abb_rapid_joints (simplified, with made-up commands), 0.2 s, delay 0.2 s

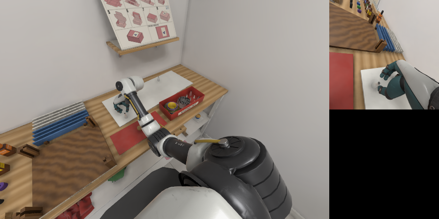R joints 39 0 88 27 -98 -40, 580 -145 80, 0 0 -100, 64 77 0, 22, tips 15 28 125, 24 66 126, 7 65 125, -10 40 66, -21 39 59. Torso joints 359. Base. Camera 69 -53 608, 51 -43 -75, -63 -78 2
MoveAbsJ [38.6,-0.5,87.7,27.3,-97.8,-39.6], v10, fine, tool0;
g_MoveTo 22.3;
Set_thumb [14.5,28.2,124.6];
Set_index [24.1,65.6,125.7];
Set_middle [6.8,65.4,125.3];
Set_ring [-9.6,40.0,66.1];
Set_little [-21.1,39.2,59.5];
Set_torso [358.7];
Set_base [0.0,0.0,0.0];

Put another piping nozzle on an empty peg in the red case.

MoveAbsJ [37.3,-0.6,85.1,27.0,-94.3,-41.4], v80, fine, tool0;
g_MoveTo 22.5;
Set_thumb [14.6,28.0,124.6];
Set_index [24.1,65.7,125.7];
Set_middle [6.7,65.4,126.0];
Set_ring [-9.7,40.6,65.2];
Set_little [-20.9,39.2,59.5];
Set_base [0.0,-0.1,0.0];
